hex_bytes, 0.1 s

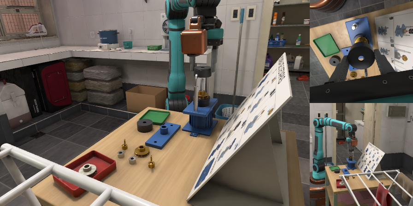R 152 151 691, 0 100 0, 88 0 -48, 57. Camera 1170, -2 36 93, 100 5 0

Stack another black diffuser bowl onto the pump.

8007FF85980080080091C
